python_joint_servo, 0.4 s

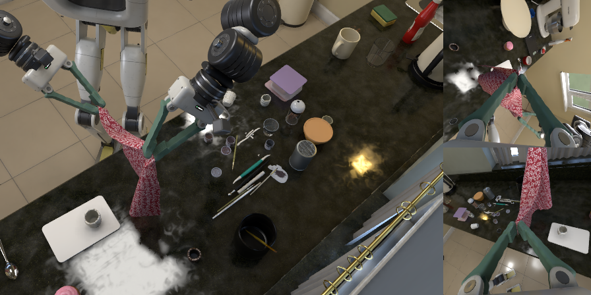R joints 121 16 -82 107 -46 -6 -66, 523 159 299, 19 78 -60, 94 -33 -12, 1. L joints 0 143 11 96 1 36 1, 679 322 395, 46 -54 -71, 6 -77 63, 1. Torso joints 484. Camera 1053 414 1065, -52 6 -85, -8 99 12
right.servo_j([2.113, 0.287, -1.438, 1.869, -0.804, -0.107, -1.147])
right.gripper.move(0.001)
left.servo_j([-0.005, 2.500, 0.200, 1.674, 0.023, 0.636, 0.016])
left.gripper.move(0.001)
torso.move(0.484)

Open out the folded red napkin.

right.servo_j([2.253, 0.238, -1.428, 1.796, -1.000, -0.035, -0.935])
right.gripper.move(0.000)
left.servo_j([-0.085, 2.504, 0.365, 1.681, -0.204, 0.472, 0.152])
left.gripper.move(0.000)
